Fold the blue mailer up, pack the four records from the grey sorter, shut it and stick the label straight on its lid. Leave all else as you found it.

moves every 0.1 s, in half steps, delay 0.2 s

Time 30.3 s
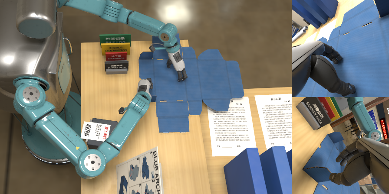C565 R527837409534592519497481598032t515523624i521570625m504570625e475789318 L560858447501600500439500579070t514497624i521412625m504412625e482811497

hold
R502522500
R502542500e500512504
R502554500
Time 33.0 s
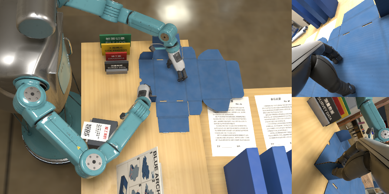C565 R527848409534592520495481598001t515536625i521550625m504552625e474793319 L560858447501600500439500579070t514497624i521412625m504412625e482811497

Rt502517494i500494497m501496499
Rt502516495
hold
R502500502
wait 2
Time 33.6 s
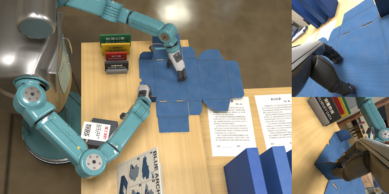C565 R527848409534592519495481598000t515536625i521548625m505550625e474793319 L560858447501600500439500579070t514497624i521412625m504412625e482811498

R520492502499500506500
R536484503499500512500
R548482502499500516500
R552486502501500514500
R554492505501500514500t500517494i499496498
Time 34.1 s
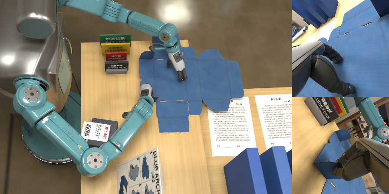C565 R530846409530594519496482598000t516536625i521548625m505550625e476793321 L560858447501600500438500579070t514497624i521412625m504412625e482811497

R554496505501500514500
R554504505501500514500
R554512503501500514500
R548520502499502514500
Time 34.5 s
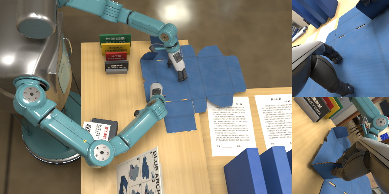C565 R539845409519597518497482598000t517535625i521548625m505551625e482793329 L560858447501600501439500579069t511495624i520411625m504411625e483811497

R544532502499502512500
R538542501499500512500
R532544501499500512500t500517495m500494497
R520534502499500508500
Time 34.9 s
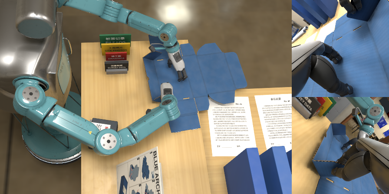C565 R547845410509598518499482598000t515536624i521548625m505551625e488794340 L560858447502600501439500579069t510495624i520411625m504411625e482811497

hold
hold
Rt504516494
hold
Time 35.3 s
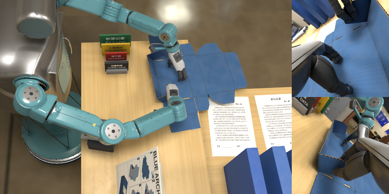C565 R551849410504598518500482598000t513537624i521548625m505552626e490794348 L560858447502600501439500579069t510495624i520411625m504411625e482811497

L494516503t506490500i501507500m500506500
L494498503t506477499i500515500m500510500
L492472505498504502500t507465495i500524498m500514499
Rt504516495i500497498m500493496 L491440509494512497500t505464491i499525496m500515498
L486420517493518493500t503471490i500522494m500517497
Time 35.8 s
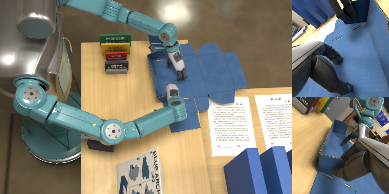C565 R552849410504598518500482598000t513537624i521548625m505552626e490794348 L559858447501600501439500579057t513488624i521416625m504416625e482811498

L480416526491524493500t499514504i501496502m500499502
L472432544491528491500i501489504m500498502
L462458565489532491500t498523507
L464486563491528493500
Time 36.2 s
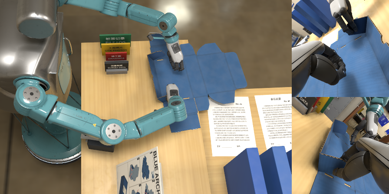C565 R552849410504598518500482598000t514537624i521548625m505551625e490794348 L556843450504600496449506586003t517455618i521440622m504433623e482809506

L481498534494516497500
hold
Rt505516495i500497499m500492496
hold
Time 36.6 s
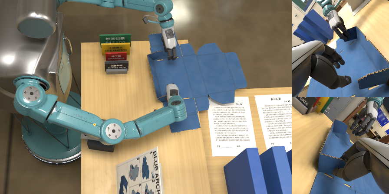C565 R552849411504598518500482598000t514537624i521548625m505552625e490794348 L549837460509599489465514593034t515477625i521429625m504428625e477811516

R502502500500500500500 L502502500500500500500
hold
hold
hold
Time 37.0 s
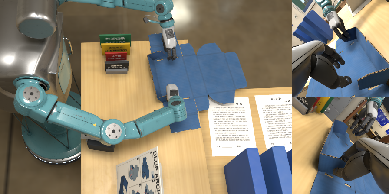C565 R552849410504598518500482598000t514537624i521549625m504552626e490794348 L550837460509599488466514593034t515478625i521429625m504428625e477810516

hold
R494520497500502502500 L486508527496510498500
R492530495500502504500 L474516550492518495500
R492530495 L478534542494514497500
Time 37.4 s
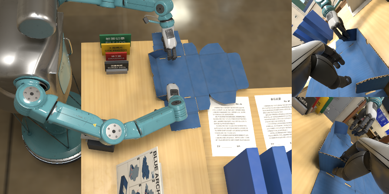C565 R552848411505598518500482598000t515537624i522550625m504551625e490794348 L550837460509599488466514593034t515478625i521429625m504428625e477810516

Rt502515495i499491496m500496498 L495546516498506500500
L502554500
R492528497 L502548498
L500532500
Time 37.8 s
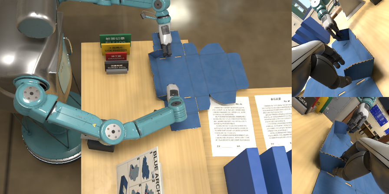C565 R552849410505598519501481598000t514537624i522549625m504551625e490795348 L546843467510598484474518595034t515478625i521429625m504428625e472813520

hold
hold
hold
hold
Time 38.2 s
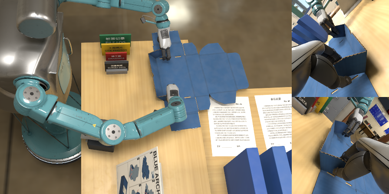C565 R552849410504598519501481598000t514537624i522549625m504550624e490795348 L546849467509598484474518595034t515478625i521429625m504428625e471815519

hold
L504500498
hold
L504502500
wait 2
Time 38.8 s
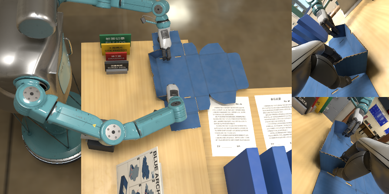C565 R552849410504598519501481598000t514537624i522549625m504550624e490795348 L546849467509598484474518595034t515478625i521429625m504428625e472815519

hold
Lt500493500i500505500m500504500
hold
Li500506500m500504500
Lt500495500i500506500m500504500
Lt500495500i500506500m500504500
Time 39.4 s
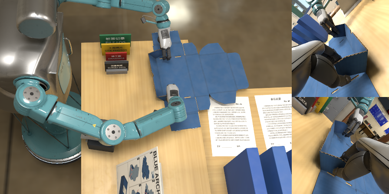C565 R552849410504598519501481598000t514537624i522549625m504550624e490795348 L546849467509598484474518595027t515473625i521432626m504431625e472815519

Li500506500m500504500
Lt500495500i500506500m500504501
Lt500495500i500506500m500504501
Lt500495500i500506500m500505500
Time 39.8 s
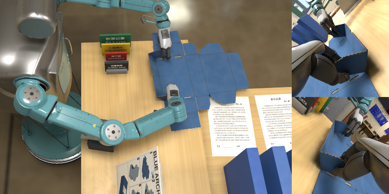C565 R552849410504598519501481598000t514537624i522549625m504550624e490795348 L546849467509598484474518595015t515468625i521439626m504436625e472815519

Lt500494500i500506500m500506500
Lt500494499i500505499m500506499
Lt500494499i500504499m500506499
Lt500497499m500501499
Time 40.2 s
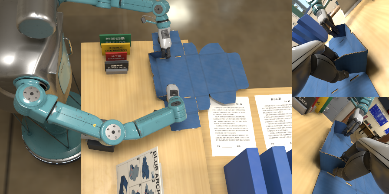C565 R552849410504598519501481598000t514537624i522549625m504550624e490795348 L546849467509598484474518595004t516463625i521446626m504441626e472815519

Lt500491497i499506498m500502499
Lt501486495i499509497m500503498
Lt502483494i499511496m500505498
hold
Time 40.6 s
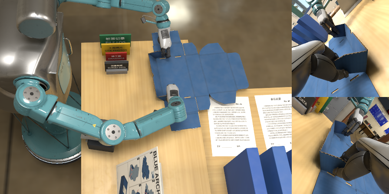C565 R552849410504598519501481598000t514537624i522549625m504550624e490795348 L546849467509598484474518595001t515461625i521448626m504443626e472815519

R492526497
R496520498
R496514500 L500504500
R480512500498502502500 L488504501500504500500
R458514500498506502500 L472502502500506500500
R444514499500506502500 L462504501500508500500
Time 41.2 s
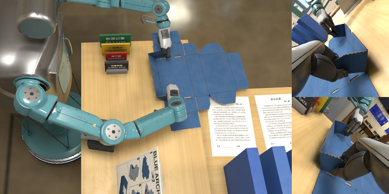C565 R552848410504598518501482598000t514537624i522549625m504550624e490794348 L546849467509598484474518595000t515460625i522449626m504444625e472815519

R440514499500506502500 L462504501500508500500
R442514501500508502500e474500448 L464504501500508502500
R442514501500508504500 L464504503500508502500
R440514501500506504500 L462506503500508502500
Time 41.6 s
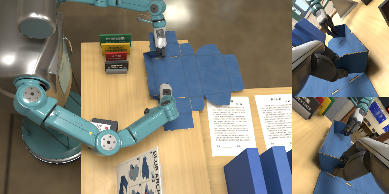C565 R543848410505598517505482598000t514537624i522549625m504551624e486796337 L540849467509598484479518596000t515460625i522449626m504444625e468817522

R440514501500506504500 L462504501500508500500
R442514501500508502500 L464504501500508502500
R448514499500506502500 L468504501500508502500
R466514499500504504500 L480504502
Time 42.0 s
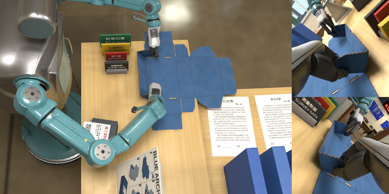C565 R532848411506598517511482598000t514537624i522549625m504551624e481794328 L532849468508598484484517597000t515460625i522449626m504444625e463819526

R484514499
hold
R494514499
hold
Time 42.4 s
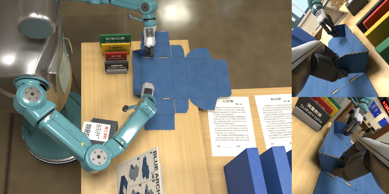C565 R526848411507598517515482597000t514537624i522549625m504550624e478793323 L527849468507598484488517598000t515460625i522449626m504444625e461819528

hold
Re490530503
R494514499500498502500e481550508
Re479558512 Lt503484494i498511495m501505498
Re479556514
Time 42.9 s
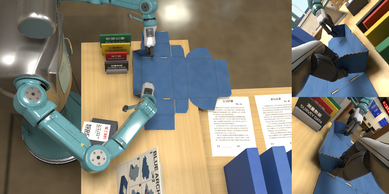C565 R526848411507598517515482597000t513537624i522549625m504551624e478795324 L527849468507598483488517598000t515460625i522449626m504444625e461819528

Re478556518
Re478556522
Re478556526
Re477554530
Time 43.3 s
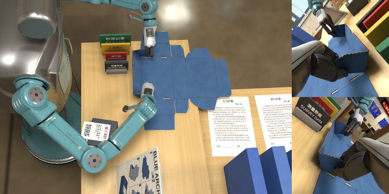C565 R526848411507598517514482597000t513537624i522549625m504551624e474806326 L527849468507598483488517598000t515460624i522449626m504444625e461819528

Re480544526
hold
hold
hold
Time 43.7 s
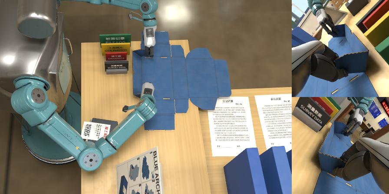C565 R526848411507598517514482597000t513537624i522549625m504550624e470816331 L527849468507598483488517598000t515460624i522448626m504444625e461819528

Rt502511497i499495498m500497499 Lt503489497i498508497m500503499
Rt501503499i500499500m500499500 Lt501497499i499502499m500501499
Rt500499500i500501500m500501500 Lt500501500i500499500m500499500
Rt500499500i500502501m500502500 Lt500501500i501499500m500499500
Rt500499500i500502501m500502500 Lt500502500i501498500m500498500
Rt500498500i500503501m500503500 Lt500502500i500498500m500497500
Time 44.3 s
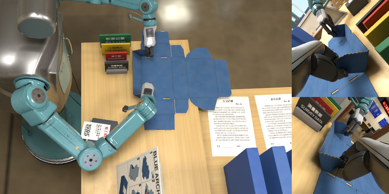C565 R525849411507598517514482597000t513535624i522549625m504551625e469816332 L527849468507598483488517598001t515461625i522447626m504443625e461819528

Rt501494499i500509500m500507500 Lt500506500i500492500m500494500
Rt501489500i500516501m500513501 Lt500511500i499487500m500489500
Rt501490500i499517501m500513501 Lt500511500i499487500
Rt501495500i499511499 Lm500495500
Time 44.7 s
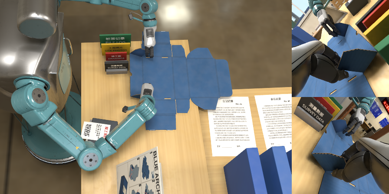C565 R525850411506598517514482597006t513533624i522553626m504555624e469817332 L527850468507598483488517598007t515464625i522444626m504440625e461819528

Rt501500500m500504500
Li500499500
hold
hold
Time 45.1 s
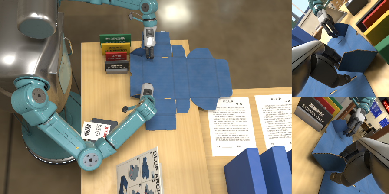C565 R525850411506598517514482597028t515524624i521568625m504567625e469817332 L527850468507598483488517598028t515474625i521431626m504431625e461819528

R500498500 L500498500
R502484500 L502490500
R504466500 L504476502
R506446499 L506456503
R514438497 L512440503
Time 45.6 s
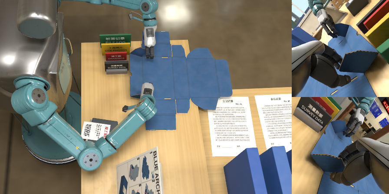C565 R525848411506598517514482597028t515525624i521568625m504568625e469816332 L528848468507598483488517598028t515475625i521431626m504431625e461819528

R539446487500502502500 L527438510500496500500
R566464478502504502500 L544446524498494502500
R583484471504506502500 L565470538496490504500
R589500466504506502500 L580490547496486504500
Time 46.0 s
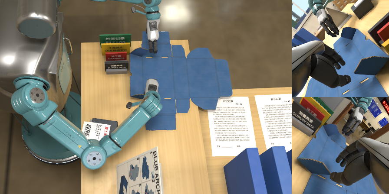C565 R531836409505598517515482597028t515525624i521568625m504568625e474811332 L532836470507598483486517597028t515475625i521431626m504431625e465815528

R593506466502506502500 L586502552498484504500
R589506468502506502500 L584502549498486504500
R575504472 L571504542498488502500
R554504477500504500500 L553502533498490500500
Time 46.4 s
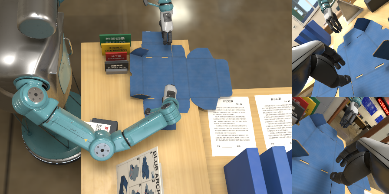C565 R550836403504598519520480596028t515525624i521568625m504568625e482806339 L548834480506598481476520595028t515475625i521431626m504431625e474808524

R529502488 L529502519
R510500497
hold
hold
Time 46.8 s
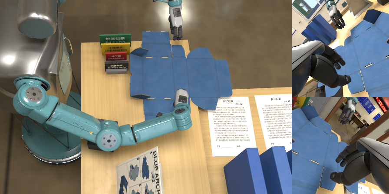C565 R559836399503598520522480596028t515525624i521568625m504568625e488800347 L557834485506598479471521593028t515475625i521431626m504431625e481801520

hold
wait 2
R498500498 L498500500
hold
hold
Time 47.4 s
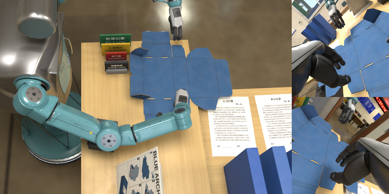C565 R559836399504598520522480596028t515525624i521568625m504568625e488800347 L557834485506598480471521593028t515475625i521431626m504431625e481801520

hold
R500504500 L500502500
R500516500500500502500e501524510 L500514500500500502500e503520494
R500534500e503554514 L502534498e505548488
R502548500e503574514 L502548498e507566491
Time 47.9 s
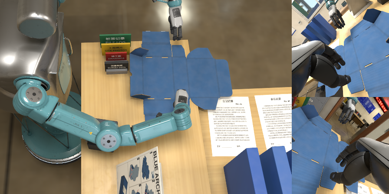C565 R559837399504598520522480596028t515525624i521568625m504568625e488800347 L557835485506598480471521593028t515475625i521431626m504431625e480801520

R502544500e503574510 L502546500e505568494
R500530502e503562506 L498532502e504560496
R498514500e501540506 Le502538496
Re499516506
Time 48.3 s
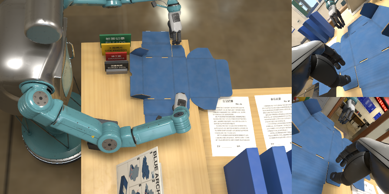C565 R559846399503598520522480596028t515525624i521568625m504568625e488813349 L557844485505598480471521593028t515475625i521431626m504431625e481813518

hold
hold
hold
hold
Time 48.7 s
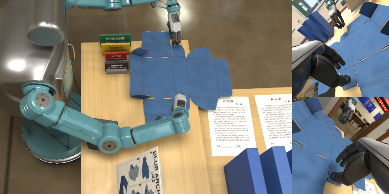C565 R559847398503598520522480596028t515525624i521568625m504568625e488818350 L557844485506598480471521593028t515475625i521431626m504431625e482818518

R520504498502500498500 L518512502500498498500
R540510497502502496500 L536526505
R542524498 L536536505500498498500
R532538499500502498500 L524538502
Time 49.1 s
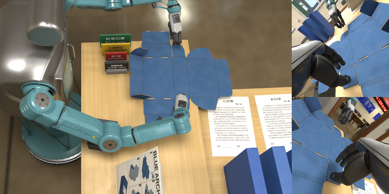C565 R562847398504598521522479595028t515525624i521568625m504568625e489817351 L559846486506598480470521593028t515475625i521431626m504431625e483817517

R516538499 L512538501502498500500
R506532503 L506534499
R502526500 L502530498
R500522500 L500524500
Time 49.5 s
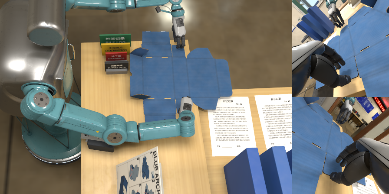C565 R567854398505598521523478595028t515525624i521568625m504568625e493812357 L563854486506598480469521593028t515475625i521431626m504431625e487813513

R500512500 L500514500
hold
L500508500500500500500t500501500
hold
